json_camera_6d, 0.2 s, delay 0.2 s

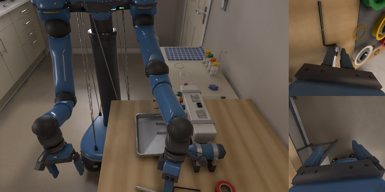R -295 296 749, 16 87 46, -99 14 9, 94. L 75 316 631, -15 97 21, -26 16 -95, 25. Camera 1520, 1 -78 -62
{"right": {"position": [-0.295, 0.296, 0.749], "rotation": [-0.010, 0.472, -0.882, -0.987, 0.139, 0.086], "gripper": 0.094}, "left": {"position": [0.075, 0.316, 0.631], "rotation": [0.954, 0.195, -0.228, -0.261, 0.162, -0.952], "gripper": 0.025}}

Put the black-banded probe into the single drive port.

{"right": {"position": [-0.295, 0.298, 0.749], "rotation": [-0.010, 0.473, -0.881, -0.987, 0.139, 0.086], "gripper": 0.094}, "left": {"position": [0.074, 0.320, 0.632], "rotation": [0.954, 0.195, -0.228, -0.261, 0.164, -0.951], "gripper": 0.019}}
